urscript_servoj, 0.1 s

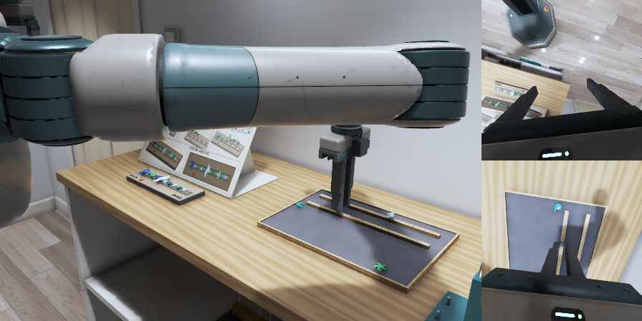R joints 90 68 -100 94 -91 79 -39, 575 -511 41, 0 0 -100, 91 -42 0, 19. L joints 114 54 -90 115 -69 101 -116, 503 285 303, 0 0 -100, 0 100 0, 128. Torso joints 707. Base. Camera -302 -592 456, 88 32 -34, 34 -94 -1
servoj([1.5629, 1.1901, -1.7484, 1.6393, -1.5898, 1.3833, -0.6838]) # right
rq_move(217) # right
servoj([1.9933, 0.9376, -1.5734, 2.0118, -1.1974, 1.7653, -2.0311]) # left
rq_move(0) # left
set_torso([0.707])
set_base([0.000, 0.000, 0.0000])

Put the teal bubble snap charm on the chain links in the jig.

servoj([1.5574, 1.1896, -1.7497, 1.6387, -1.5922, 1.3770, -0.6834]) # right
set_base([0.000, 0.000, -0.0001])
